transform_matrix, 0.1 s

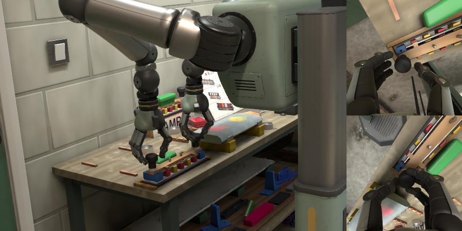R 389 -117 94, 1 0 -100, 74 68 1, 30, tips 0 -20 144, 23 13 145, 0 28 147, -23 9 142. L 390 117 94, 0 -1 -100, -47 -88 0, 50, tips 0 32 145, 23 -32 146, 0 -37 147, -23 -33 147. Base. Camera -568 1221 585, 60 -76 -25, -79 -60 -6
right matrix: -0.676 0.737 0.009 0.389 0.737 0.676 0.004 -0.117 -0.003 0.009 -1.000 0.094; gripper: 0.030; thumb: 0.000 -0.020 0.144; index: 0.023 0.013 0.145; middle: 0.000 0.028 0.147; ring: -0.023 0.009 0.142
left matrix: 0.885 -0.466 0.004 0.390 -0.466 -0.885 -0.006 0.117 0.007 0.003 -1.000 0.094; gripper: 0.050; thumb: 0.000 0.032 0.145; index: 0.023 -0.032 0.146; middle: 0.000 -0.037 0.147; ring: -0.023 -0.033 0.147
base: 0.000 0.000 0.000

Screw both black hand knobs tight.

right matrix: -0.672 0.741 0.009 0.389 0.741 0.672 0.002 -0.117 -0.005 0.008 -1.000 0.095; gripper: 0.015; thumb: 0.000 0.008 0.130; index: 0.023 0.003 0.140; middle: 0.000 -0.003 0.136; ring: -0.023 0.005 0.140
left matrix: 0.997 -0.080 -0.002 0.390 -0.080 -0.997 -0.009 0.118 -0.002 0.010 -1.000 0.094; gripper: 0.048; thumb: 0.000 0.031 0.145; index: 0.023 -0.031 0.146; middle: 0.000 -0.034 0.147; ring: -0.023 -0.032 0.147
